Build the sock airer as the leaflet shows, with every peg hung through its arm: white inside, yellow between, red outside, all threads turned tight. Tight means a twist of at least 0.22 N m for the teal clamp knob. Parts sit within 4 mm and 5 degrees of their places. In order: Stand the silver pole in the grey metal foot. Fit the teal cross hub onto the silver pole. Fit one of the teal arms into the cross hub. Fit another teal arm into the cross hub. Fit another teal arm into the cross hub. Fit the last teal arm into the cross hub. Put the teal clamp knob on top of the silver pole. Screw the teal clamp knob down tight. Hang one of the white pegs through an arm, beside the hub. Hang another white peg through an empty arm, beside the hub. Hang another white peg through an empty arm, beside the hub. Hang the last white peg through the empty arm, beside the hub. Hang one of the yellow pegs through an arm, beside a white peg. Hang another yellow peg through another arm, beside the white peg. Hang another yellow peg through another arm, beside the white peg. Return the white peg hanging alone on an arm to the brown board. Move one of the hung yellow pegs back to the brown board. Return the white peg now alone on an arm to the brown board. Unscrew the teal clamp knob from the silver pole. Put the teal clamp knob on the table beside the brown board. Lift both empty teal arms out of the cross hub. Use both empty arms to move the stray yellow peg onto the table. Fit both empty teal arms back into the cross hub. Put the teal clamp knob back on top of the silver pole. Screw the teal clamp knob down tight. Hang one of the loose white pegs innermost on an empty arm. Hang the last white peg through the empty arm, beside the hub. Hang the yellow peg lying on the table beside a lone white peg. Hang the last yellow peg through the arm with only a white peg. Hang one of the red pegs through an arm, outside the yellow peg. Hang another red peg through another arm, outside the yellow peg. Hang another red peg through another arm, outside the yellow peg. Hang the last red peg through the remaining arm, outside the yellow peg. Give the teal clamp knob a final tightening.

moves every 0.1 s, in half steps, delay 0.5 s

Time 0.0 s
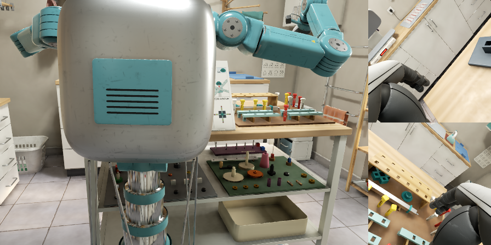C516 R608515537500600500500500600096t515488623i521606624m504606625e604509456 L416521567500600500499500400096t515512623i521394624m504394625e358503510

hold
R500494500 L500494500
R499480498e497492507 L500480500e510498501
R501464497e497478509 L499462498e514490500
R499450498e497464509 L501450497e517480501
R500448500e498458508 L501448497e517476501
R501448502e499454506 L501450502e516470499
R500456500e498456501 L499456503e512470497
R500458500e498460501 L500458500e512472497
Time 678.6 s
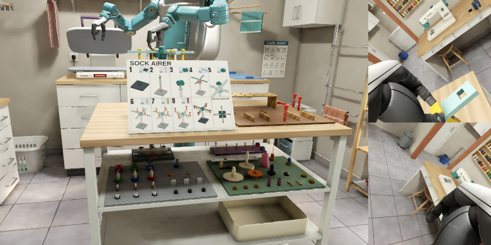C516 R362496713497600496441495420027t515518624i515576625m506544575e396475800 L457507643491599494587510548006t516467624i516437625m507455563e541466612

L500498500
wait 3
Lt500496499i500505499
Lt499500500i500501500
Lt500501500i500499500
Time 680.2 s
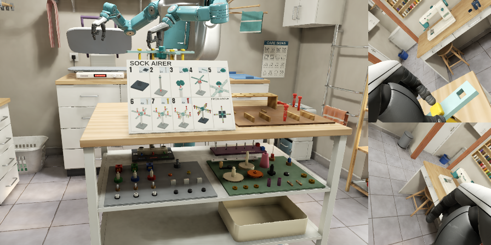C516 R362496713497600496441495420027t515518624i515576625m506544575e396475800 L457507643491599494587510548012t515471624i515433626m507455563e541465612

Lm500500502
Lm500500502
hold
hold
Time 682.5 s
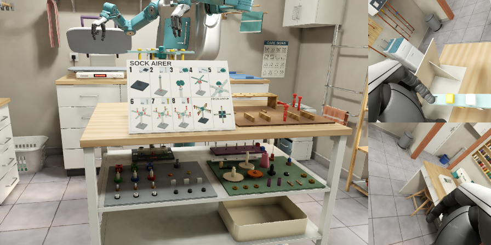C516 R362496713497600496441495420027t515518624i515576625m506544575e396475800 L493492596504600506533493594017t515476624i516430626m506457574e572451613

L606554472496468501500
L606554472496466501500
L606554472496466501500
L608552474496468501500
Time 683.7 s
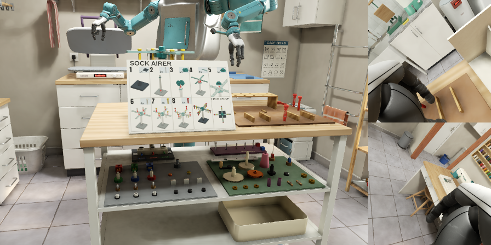C516 R362496713497600496441495420027t515518624i515576625m506544575e396475800 L561524577501600501461499592017t515476624i516430626m506457574e607445638

L600532563500472500500
L599530566500472500500
L599530566500472500500
L599532566500474500500
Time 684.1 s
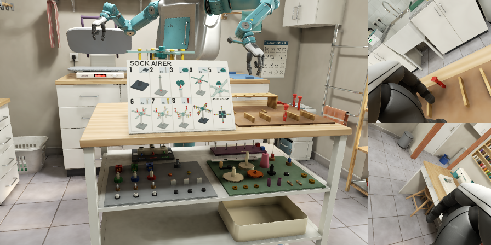C516 R362496713497600496441495420027t515518624i515576625m506544575e396475800 L585533581501600499441501581017t515476624i516430626m506457574e611442644

L599532569500474500500e509494521
L598530567500474500500e509498521
L597528565500474500500
L589526561502474499500
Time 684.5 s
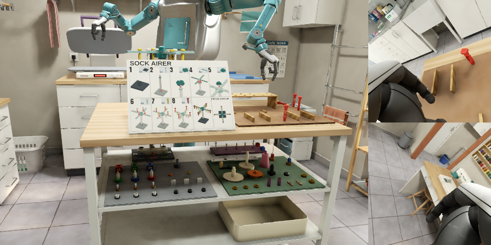C516 R362496713497600496441495420027t515518624i515576625m506544575e396475800 L606541594500600500425501567017t515476624i516430626m506457574e614438650

L579524553502478499500
L563520544500482500500
L552516535500486500500
L536512524500490500500
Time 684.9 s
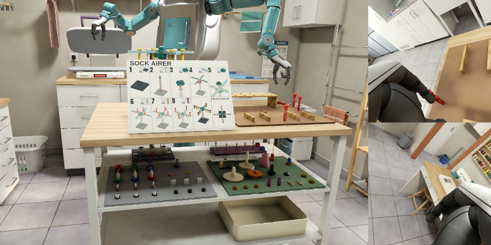C516 R362496713497600496441495420027t515518624i515576625m506544575e396475800 L627547608500600499414500551017t515476624i516430626m506457574e616436655

L522508514500494500500
L510502508
hold
L500500500
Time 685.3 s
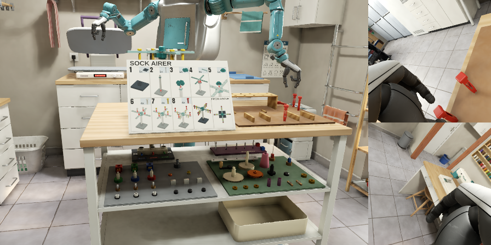C516 R362496713497600496441495420027t515518624i515576625m506544575e396475800 L644552619500600500407500536017t515476624i516430626m506457574e617438655

hold
hold
hold
L501510490502498499500
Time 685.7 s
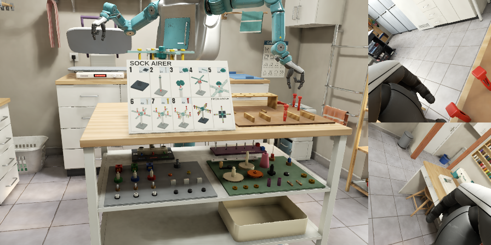C516 R362496713497600496441495420027t515518624i515576625m506544575e396475800 L649554623500600499405500532017t515476624i516430626m506457574e617439655

L499522481
L499532481500498500500
L500534486500498500500
L500530493
L501520497
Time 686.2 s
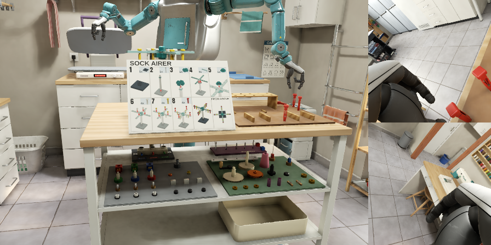C516 R362496713497600496441495420027t515518624i515576625m506544575e396475800 L650554623500600500405500531017t515476624i516430626m506457574e617439655

L500510500
hold
hold
Lt500498500i500503500
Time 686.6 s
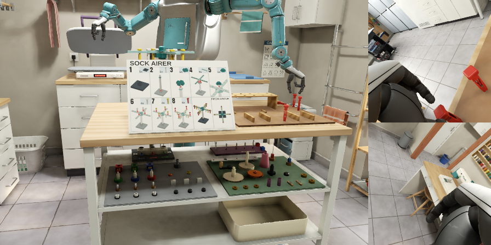C516 R362496713497600496441495420027t515518624i515576625m506544575e396475800 L649561619500600500405500530017t515476624i516430626m506457574e614445648

Lt500496500i500506500
hold
Lt500496500i500506499
Lt500497500i500506500
Lt500497500i500505500
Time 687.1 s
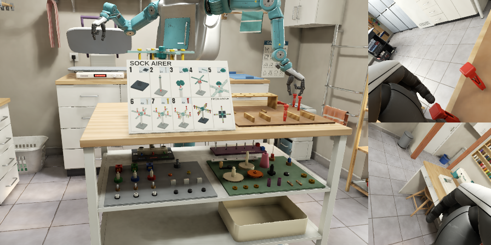C516 R362496713497600496441495420027t515518624i515576625m506544575e396475800 L650563619500600500405500530017t515476624i516431626m506457574e612447646

Lt499500500i500501500
Lt500496499i500503498m500500499
Lt500492498i501507497m500500497
Lt501490497i501509497
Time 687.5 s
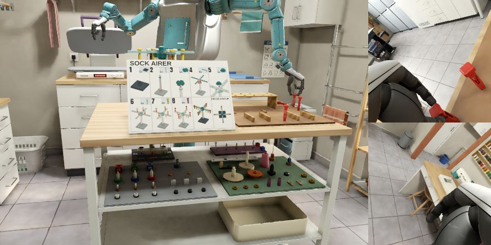C516 R362496713497600496441495420027t515518624i515576625m506544575e396475800 L649563619500600500405500530009t516471624i516437625m506457574e612447646

Lm500500497
Lt501490498m500500497
Li502509497m500500497
Lm500500497
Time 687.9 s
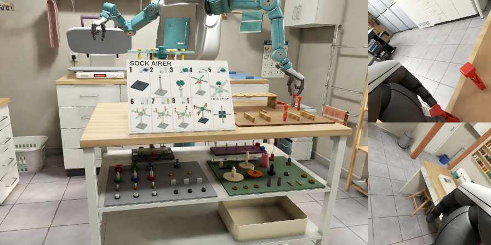C516 R362496713497600496441495420027t515518624i515576625m506544575e396475800 L650563619500600500405500530008t515471624i515439625m506456574e612447646

hold
Lm500500497
hold
hold
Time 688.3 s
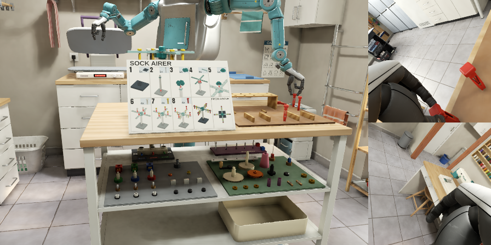C516 R362496713497600496441495420027t515518624i515576625m506544575e396475800 L650563619500600500405500530007t515470624i516439625m506456570e612447646

L501502502m500500497
hold
hold
Lm500499498
hold
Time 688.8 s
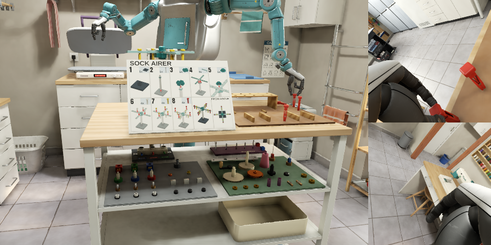C516 R362496713497600496441495420027t515518624i515576625m506544575e396475800 L650563619500600500405500530007t515470624i516439625m506456566e612447646

hold
L500484500
Re501500502 L497466499e512468521
L486444493e516452530
L464430483
L436432466500502500500
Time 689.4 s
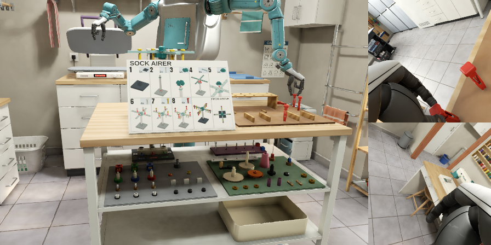C516 R362496713497600496441495420027t515518624i515576625m506544575e396475800 L650563619500600500405500530007t515470624i516440625m506455562e612447645

L411442454
L398448445t502490497
L397448446500502500500
L397450446500504500500
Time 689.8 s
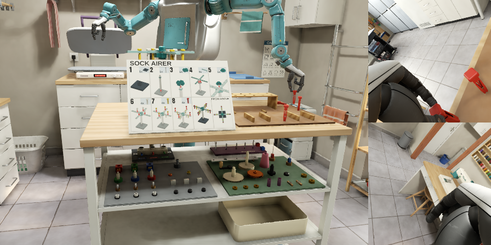C516 R362496713497600496441495420027t515518624i515576625m506544575e396475800 L648556619500600500405500530007t515470624i516439625m506455562e614441649

L397450446
L396450445501504502500
L396448445
L398448445500502500500
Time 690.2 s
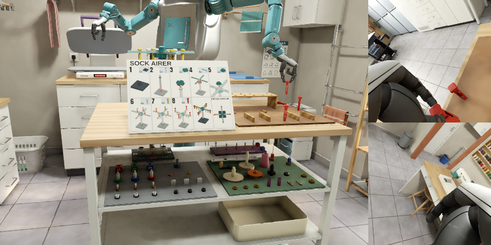C516 R362496713497600496441495420027t515518624i515576625m506544575e397475800 L632543610501600500405501531007t515470624i516439625m506455562e616433654

L398448448500504500500
L396448449
L396448452500506500500
L393446463500512500500
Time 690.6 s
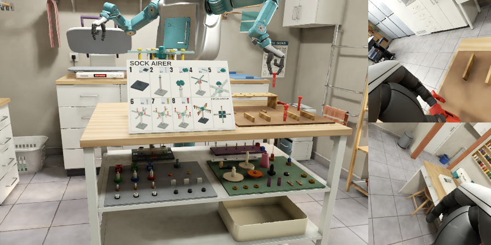C516 R362496713497600496441495420027t515518624i515576625m506544575e397475800 L610532599501600500406501533007t516469624i516439625m506455562e615434652

L390444475500518500500
L388444491499524503500
L389444507499530503500
L392446522501536502500
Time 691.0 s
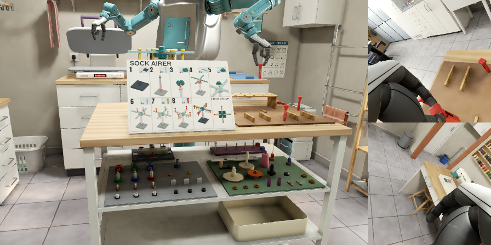C516 R362496713497600496441495420027t515518624i515576625m506544575e396475800 L589521588501600500406500535007t516469624i516439625m506455562e610440643

L394446532501542502500
L396448543503546501500e463506467
L396448550503548501500e457500464
L397448552502548503500e449492464
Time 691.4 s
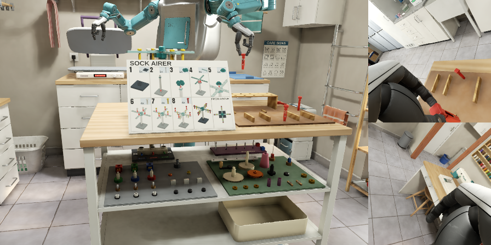C516 R362496713497600496441495420027t515518624i515576625m506544575e396475800 L565509582500600500411500546007t516469624i516439625m506455562e603447633

L397448552504548502500e440476461
L399450553504548502500e436462461
Re498500501 L399450553503548501500e429460463
L397448555503548501500e426450468
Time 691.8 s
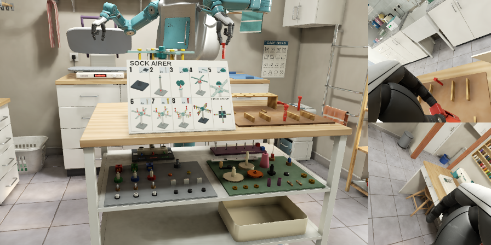C516 R362496713497600496441495420027t515518624i515576625m506544575e396475800 L543498589499600501429499570007t516469624i516439625m506455562e595450626

L396448553504548502500e424434476
L397450555504550502500e427416489
L398456556503552501500e427420496
L397468562503554501500e421444497
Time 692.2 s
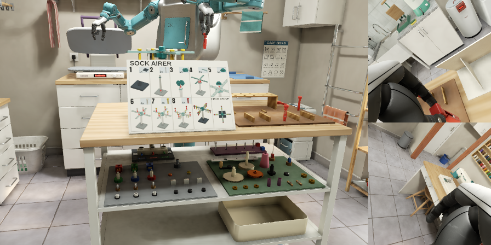C516 R362496713497600496441495420027t515518624i515576625m506544575e397475800 L521486600499600503458497591007t516469624i516439625m506455562e583445618

L396484567503556501500e418468497
L399502572500558500500
L403516577498560501500
L409534580499560503500
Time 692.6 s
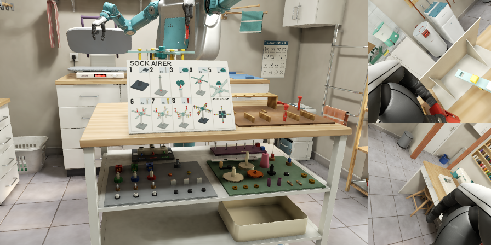C516 R362496713497600496441495420027t515518624i515576625m506544575e396474800 L500476611500600504492496600007t516469624i516439625m506455562e567432613

L416548580499560503500
L427554575498554501500
L436554567499548503500
L449546556499540503500
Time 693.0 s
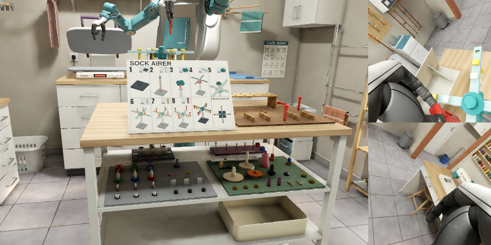C516 R362496713497600496441495420027t515518624i515576625m506544575e396475800 L478472625503600504532495595007t516469624i516439625m506455562e549423612

L461536543499532503500
L474526529499522503500
L483518518499514503500
L491508508
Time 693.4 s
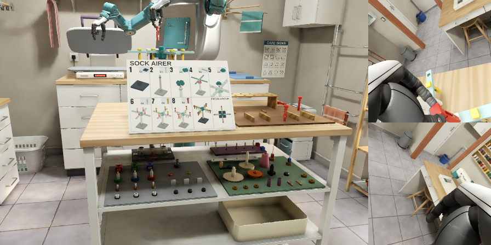C516 R362496713497600496441495420027t515518624i515576625m506544575e396475800 L461480642505600500568496573007t516469624i516439625m506455562e532427613

L497502502501502502500
hold
hold
hold
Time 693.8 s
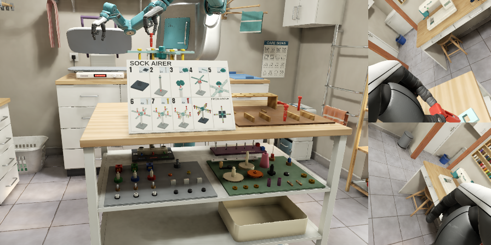C516 R362496713497600496441495420027t515518624i515576625m506544575e396475800 L452488651504600498584498555007t516469624i516439625m506455562e524432614

hold
hold
L501500497
hold
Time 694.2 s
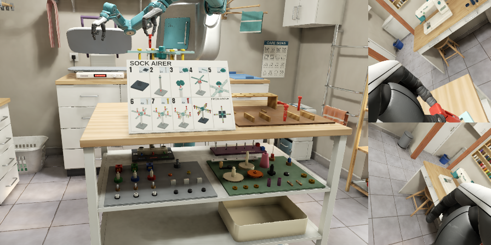C516 R362496713497600496441495420027t515518624i515576625m506544575e396475800 L451489652503600498585499552007t516469624i516439625m506455562e523433614

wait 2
L499502503502506499500
L499504503502510499500
L499506503502512499500
L499510503499510498500
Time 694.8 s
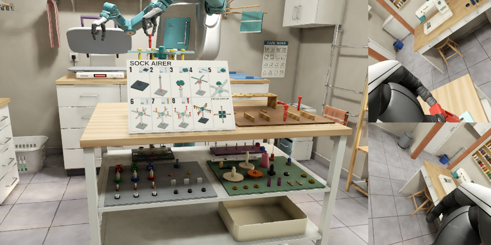C516 R362496713497600496441495420027t515518624i515576625m506544575e396475800 L451489652503600498585499552007t516469624i516439625m506455562e523433614

L499512503499506498500
L498512501
L500512500
L502510499
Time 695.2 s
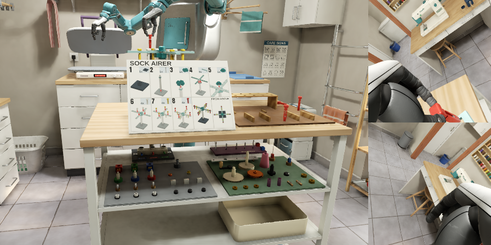C516 R362496713497600496441495420027t515518624i515576625m506544575e396475800 L451490652503600499587498548007t516469624i516439625m506455562e524434614

hold
L500502500
hold
hold
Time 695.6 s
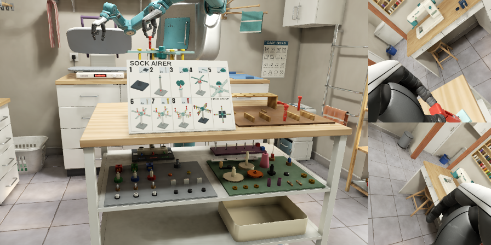C516 R362496713497600496441495420027t515518624i515576625m506544575e396475800 L451492653504600499589497545007t516469624i516439625m506455562e524435613

hold
L500512500
L500524500
L501540502
L500548500
L500546500
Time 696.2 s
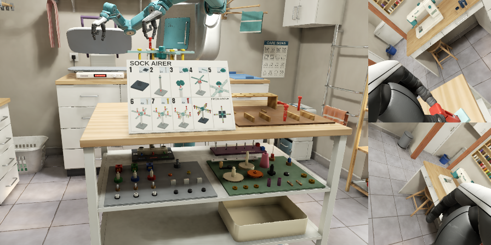C516 R362496713497600496441495420027t515518624i515576625m506544575e396475800 L451493653504600499589497545007t516469624i516439625m506455562e524436613

L500540500
L500530500
L500520500e498508501
hold
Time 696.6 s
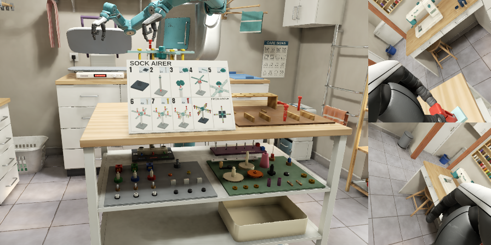C516 R362496713497600496441495420027t515518624i515576625m506544575e396475800 L451498653504600499589497545007t516469624i516439625m506455562e523439613

hold
hold
hold
Lt501493498i500506498
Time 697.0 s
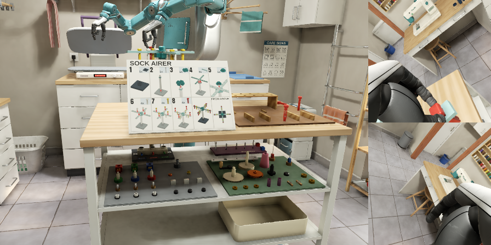C516 R362496713497600496441495420027t515518624i515576625m506544575e396475800 L451506653504600499589497545007t516469624i516439625m506455562e523445613

Lt500498499i500502499
Lt500501500i500499500
Lt500501500
Lt500502500i500498500
Lt500502500i500498500
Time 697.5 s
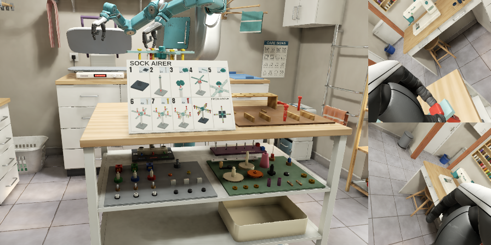C516 R362496713497600496441495420027t515518624i515576625m506544575e397474800 L451508653504600499589497545007t516469624i516439625m506455562e523445613

Lt500505500i500495500m500501502
Li500495500m500501506
Lt499503500i499495500
Lm500500506
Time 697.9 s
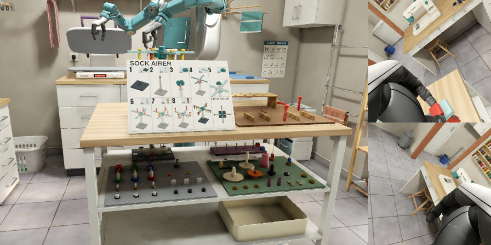C516 R362496713497600496441495420027t515518624i515576625m506544575e397474800 L451507653504600499589497545009t516471624i516437625m506455562e523445613

Lm500500506
Lm500500502
Lm500500502
Lm500500502
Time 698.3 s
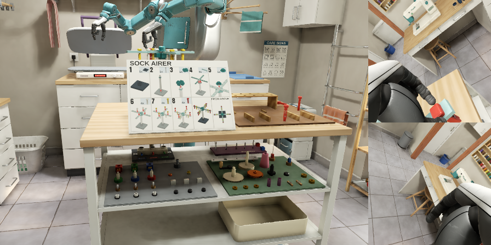C516 R362496713497600496441495420027t515518624i515576625m506544575e397474800 L451507653504600499589497545015t516475624i516433625m506456564e523445613

hold
Lm500500502
L500492500
L500476500m500500501
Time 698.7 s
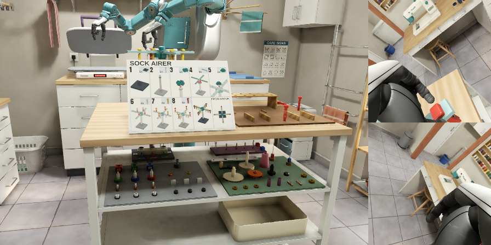C516 R362496713497600496441495420027t515518624i515576625m506544575e397474800 L451507653504600499589497545017t515476624i515430625m507457572e523445613

L507458493500492500500
L521444481500480500500
Re498500501 L539446462499464498500t500499500i500501500e527460494
Re499508498 L559460444498446497500t501495499i501505499m500500499e534466494
L569472434498434497500t500499500i500501500m499500500e537476494
L571476431498430497500t500496500i500504500m500500499
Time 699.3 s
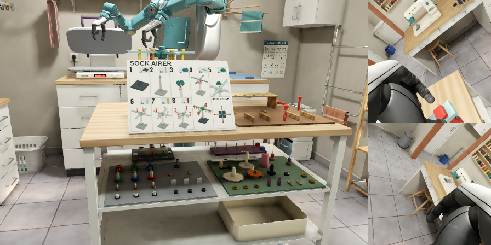C516 R362496713497600496441495420027t515518624i515576625m506544575e397474800 L451504653504600499589497546017t515476624i515430625m507457574e523444613

L573478429497430495500t499502501i499498501m500500501
L575478428497430495500t500498500i500502500e540472499
L579484428497430495500t500503500i500498500e545452503
L587494425498430494500t500502500i500499500e550440510
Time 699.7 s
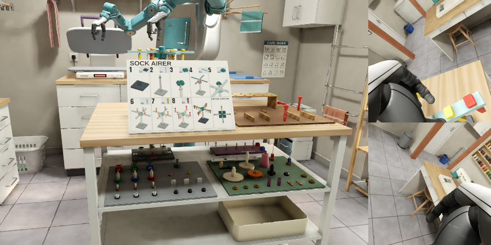C516 R362496713497600496441494420027t515518624i515576625m506544575e396475800 L461494644505600499571497570014t515474624i516432625m507457573e528437612

L593506423498432494500e562458507
L597518425498436494500e564482505
L599530429498444494500e570498504
L598540434499450496500
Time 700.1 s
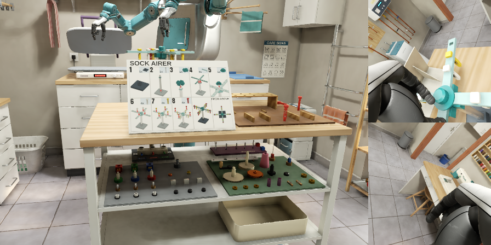C516 R362496713497600496441495420027t515518624i515576625m506544575e396475800 L476490629507600501528497596013t515473624i515433625m506457574e538433611

L599550439499456496500
L599556443501460494500
L596558445499462496500
L596558445499464496500
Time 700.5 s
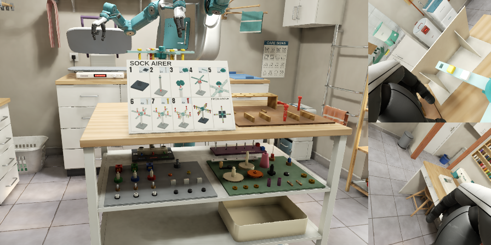C516 R362496713497600496441495420027t515518624i515576625m506544575e396475800 L496492614510599504482497598016t515475624i515431625m506457574e551425612

L596558445499464496500
L596558445501464497500
L596556445501464497500
L596556445501464497500
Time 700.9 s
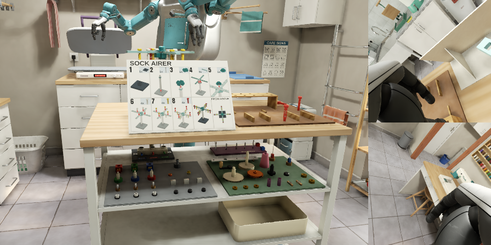C516 R362496713497600496441495420027t515518624i515576625m506544575e396475800 L516502601510599508452498588016t515475624i515431625m506457574e566431613

L596556450501466497500
L600556455501468497500
L604554464501470497500
L609552475501472497500e532528522
